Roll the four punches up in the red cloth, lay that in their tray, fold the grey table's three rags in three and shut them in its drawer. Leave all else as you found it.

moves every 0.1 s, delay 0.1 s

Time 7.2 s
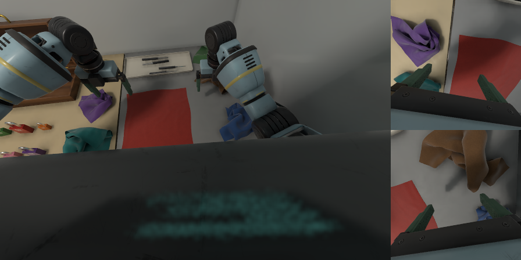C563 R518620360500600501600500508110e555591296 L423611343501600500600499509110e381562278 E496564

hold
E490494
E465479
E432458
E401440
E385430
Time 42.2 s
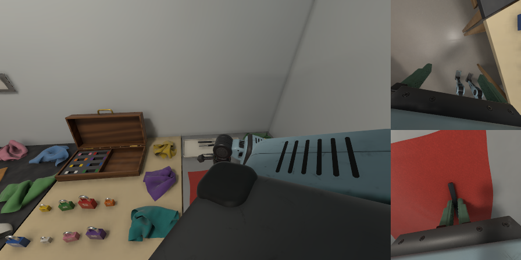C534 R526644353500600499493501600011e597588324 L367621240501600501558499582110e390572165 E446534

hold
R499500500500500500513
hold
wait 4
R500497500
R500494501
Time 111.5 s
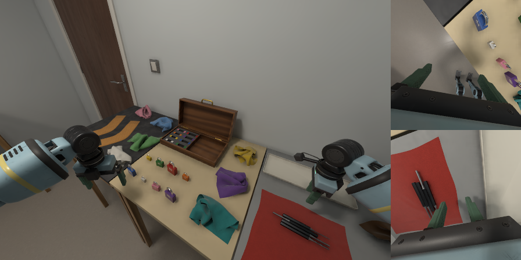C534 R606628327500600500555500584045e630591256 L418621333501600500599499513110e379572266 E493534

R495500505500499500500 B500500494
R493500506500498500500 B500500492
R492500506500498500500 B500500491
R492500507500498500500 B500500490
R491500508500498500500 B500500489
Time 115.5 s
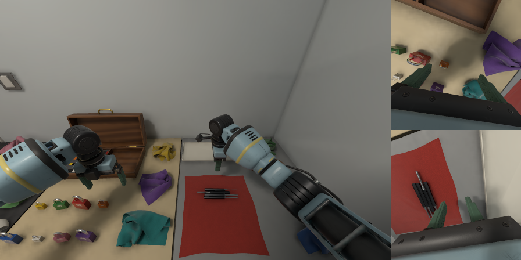C534 R523628365500600500499500600045e565586302 L418621333501600500599499513110e380572266 E493534

R480500502500496500500 B500500482
R481500502500496500500 B500500482
R482499501500497500500 B500500483
R483500501500497500500 B500500484
R484500501500497500500 B500500485
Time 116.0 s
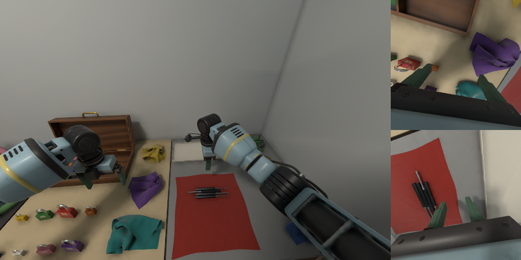C534 R512628366500600500492500600045e556583303 L418621333501600500599499513110e380572266 E493534

R485500501500497500500 B500500486
R486500500 B500500488
R488500500501498500500 B500500489
R489500500501498500500 B500500490
R491500500500498500500 B500500491
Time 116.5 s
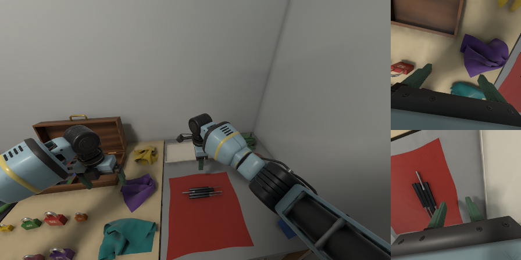C534 R504628366500600500487500599045e549580303 L418621333501600500599499513110e380572266 E493534

R491499500 B500500492
R493500500500499500500 B500500493
R494500500 B500500495
R496500500500499500500 B500500496
hold
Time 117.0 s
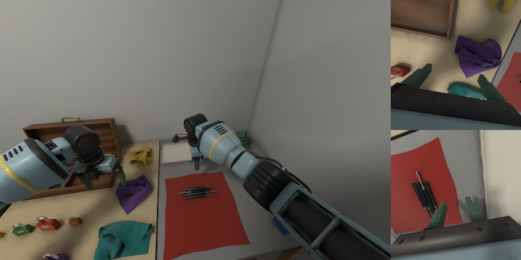C534 R500628366500600500485500599045e544578303 L418621333501600500599499513110e379572266 E493534

R499500500 B500500499
R499500500
hold
hold
hold
R501500500500501500491 L501500501500500500460
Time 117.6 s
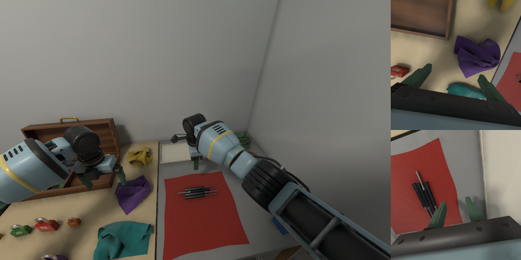C534 R499628366500600500484500599045e544577303 L418621333501600500599499513110e379572266 E493534

R502500500500503500500 L503500501500500500460
R504501500500507500500 L507501503500500500460
R507501500500511500500 L510501505500500500460
R509501501500514500500 L513502506500500500461
R509501501500515500500 L515502507
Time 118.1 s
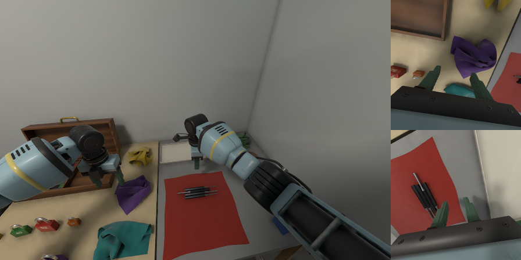C534 R502628366500600500497500600036e545578303 L422622335501600500599499513070e381573268 E493534

R509501500500516500500 L515502507500499500500
R510500500500516500500 L515501507
R510500500500515500500 L515502507
R509501500500515500500 L515502507
R509501500500516500500 L516502507
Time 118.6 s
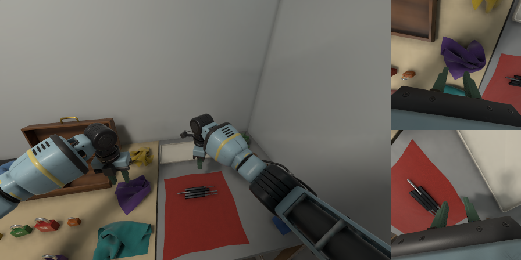C534 R507628367500600500525500597036e549581303 L430623339501600500599499514036e387574273 E493534

R510501501500516499500 L515502507
R510501501500516499500 L515502507
R509501500500516500500 L515501507500499500500
R509501500500515500500 L515501507
R509501500500515500500 L515502507
